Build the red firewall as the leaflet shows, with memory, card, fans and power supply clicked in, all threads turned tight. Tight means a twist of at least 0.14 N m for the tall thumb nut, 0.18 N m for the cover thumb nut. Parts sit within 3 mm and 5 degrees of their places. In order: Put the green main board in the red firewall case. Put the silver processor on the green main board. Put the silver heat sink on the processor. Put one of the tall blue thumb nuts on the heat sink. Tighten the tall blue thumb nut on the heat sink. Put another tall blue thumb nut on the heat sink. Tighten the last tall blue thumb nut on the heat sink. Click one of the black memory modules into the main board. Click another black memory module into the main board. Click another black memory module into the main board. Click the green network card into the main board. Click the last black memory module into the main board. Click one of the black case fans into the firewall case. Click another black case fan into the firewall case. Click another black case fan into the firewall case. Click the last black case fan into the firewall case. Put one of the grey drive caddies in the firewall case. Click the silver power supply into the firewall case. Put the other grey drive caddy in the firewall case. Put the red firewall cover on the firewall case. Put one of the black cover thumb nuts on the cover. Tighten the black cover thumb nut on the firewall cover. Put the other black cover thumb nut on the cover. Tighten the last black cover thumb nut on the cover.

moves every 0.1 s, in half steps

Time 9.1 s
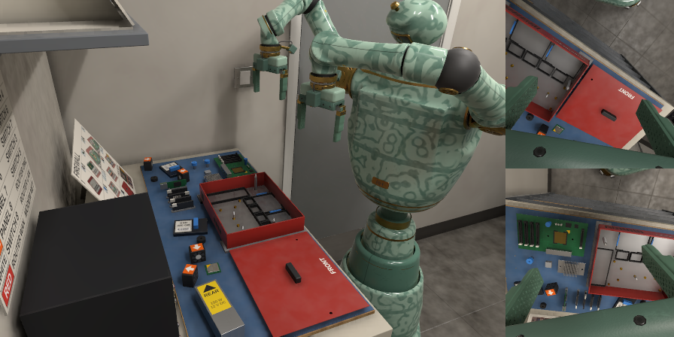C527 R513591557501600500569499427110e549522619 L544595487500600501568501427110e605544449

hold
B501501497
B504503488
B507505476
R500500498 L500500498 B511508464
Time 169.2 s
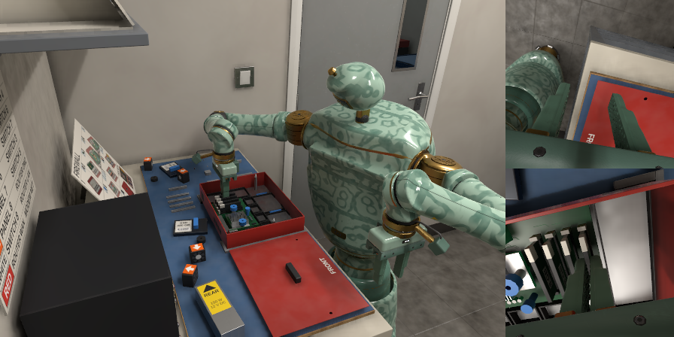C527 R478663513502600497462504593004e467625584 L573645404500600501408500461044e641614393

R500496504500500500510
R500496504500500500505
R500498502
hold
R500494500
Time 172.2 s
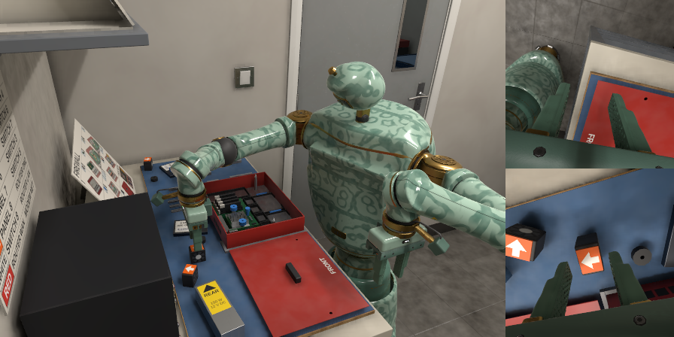C527 R463658447502600499466501594042e476623515 L573645404500600501408500461044e641613393

R504520502
R502528502
R502532502
R502526500
R500516500
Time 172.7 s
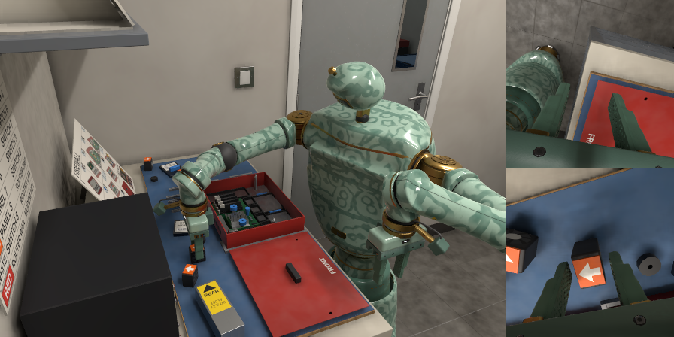C527 R464666447502600499466501594042e476628516 L573645404500600501408500461044e641613393

hold
hold
R502500502500502500460
R502500502500502500460
R502498500500500500460
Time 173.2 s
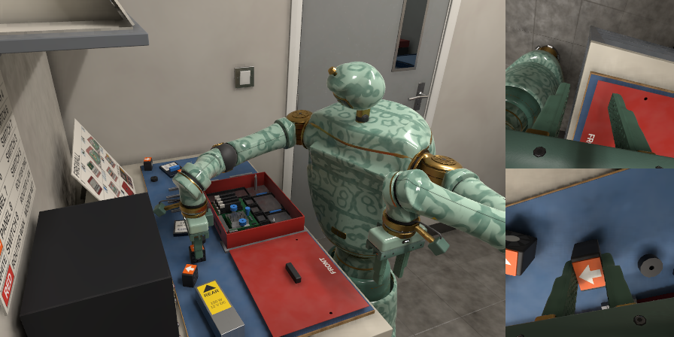C527 R464666447502600499467501594027e476628516 L573645404500600501408500461044e641613393

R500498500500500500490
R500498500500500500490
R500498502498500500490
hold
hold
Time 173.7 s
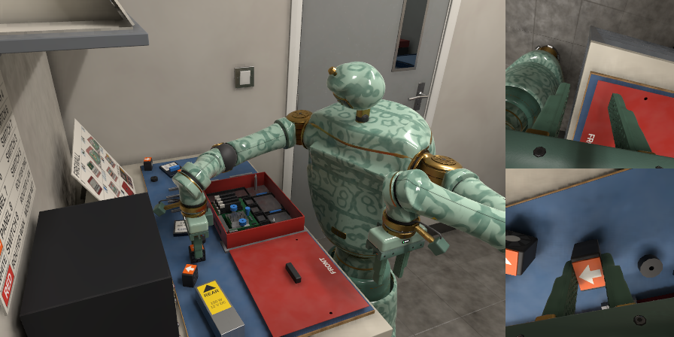C527 R464666447502600499467502594027e476628517 L573645404500600501408500461044e641613393

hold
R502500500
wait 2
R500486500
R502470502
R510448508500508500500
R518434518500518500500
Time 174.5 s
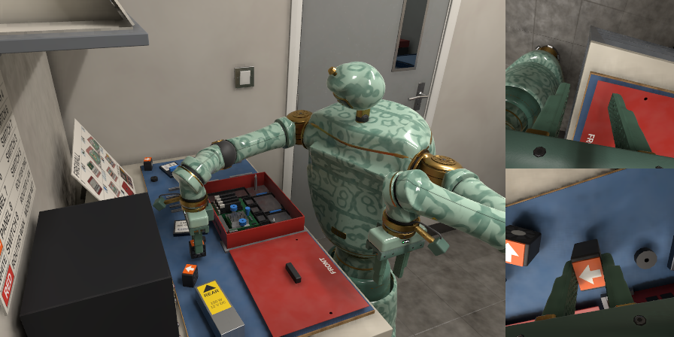C527 R464660448502600499469502595027e475624517 L573645404500600501408500461044e641613393

R535436539500536500500
R553448557500552500500
R564466570502564498500
R570482576502570498500
R574492578502574498490
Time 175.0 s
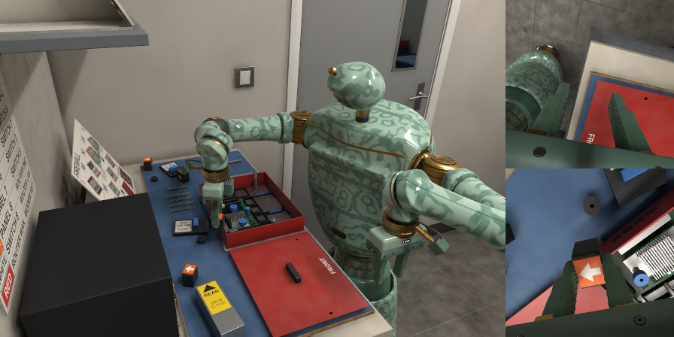C527 R478649463500600499517501599027e468611532 L573645404500600501408500461044e641614393

R576494578502574496490
R574494578500574496490e493462556
R572496578500574498500
R572502578502572498500
R570512574502570496500
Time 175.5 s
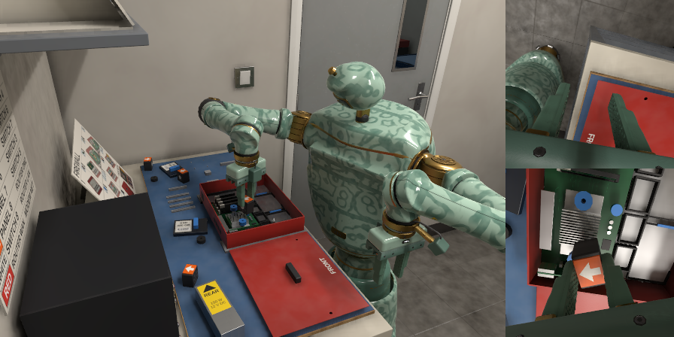C527 R498648483501600500575499566027e466600548 L573645404500600501408500461044e641614393

R558534562500558498500
R545550545500544498500
R525550525502524498500
R510538510502508498500
R504522502
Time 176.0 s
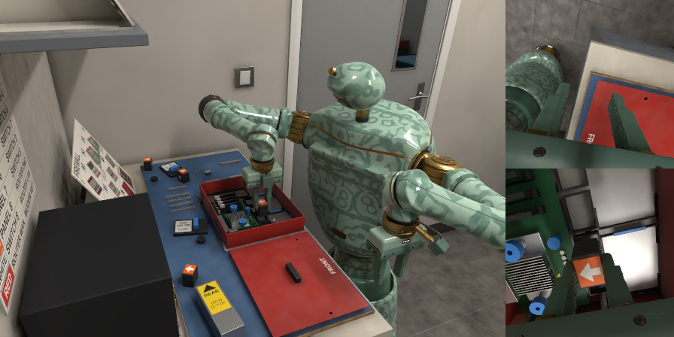C527 R508659494502600501593497537027e465601552 L573645404500600501408500461044e641614393

R500506500
hold
hold
hold
R500500502498500500500
R500500502496500498500
